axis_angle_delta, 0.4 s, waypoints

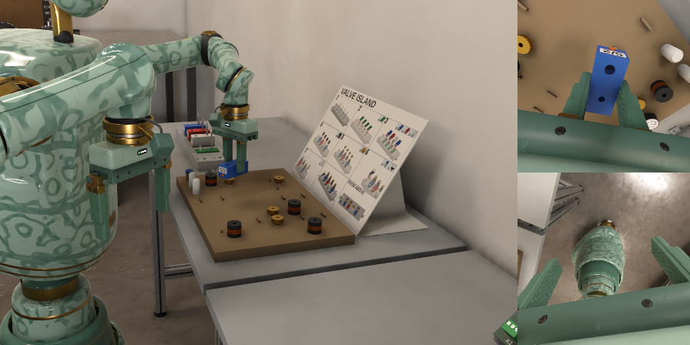R 311 -340 182, 0 0 -100, -50 -86 0, 110. L 410 176 90, 1 -1 -100, -78 63 -1, 31. Base. Camera 531 -1057 520, -5 94 -34, 100 6 3

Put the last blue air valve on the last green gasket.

right position: 0.0 0.0 0.0; rotation: -0.95 -0.27 -0.12 0.1
left position: -5.1 15.6 2.0; rotation: 0.03 0.03 -1.00 13.3; gripper: 0.1
base: 0.0 0.0 0.0
